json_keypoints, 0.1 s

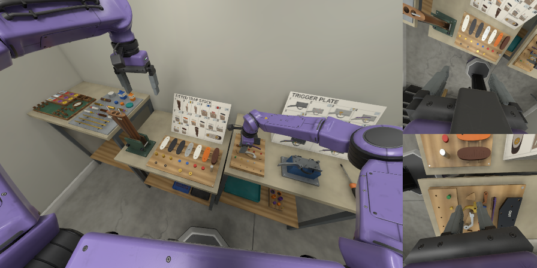R 559 -174 921, 0 0 -100, 100 -7 0, 33. L 546 264 1256, 0 0 -100, 0 -100 0, 94. Base. Camera 128 8 1529, 64 6 -77, 9 -100 0
{"right": {"points": [558.6, -174.1, 1040.6, 532.9, -172.1, 920.5, 585.5, -175.5, 920.7]}, "left": {"points": [545.6, 263.7, 1376.3, 545.6, 206.6, 1256.3, 545.5, 320.6, 1256.2]}, "base": [0.0, 0.0, 0.000]}

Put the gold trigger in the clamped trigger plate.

{"right": {"points": [539.3, -227.6, 1071.3, 529.4, -226.7, 951.3, 549.4, -228.0, 951.3]}, "left": {"points": [544.9, 262.8, 1376.7, 545.0, 205.8, 1256.7, 545.0, 319.8, 1256.8]}}
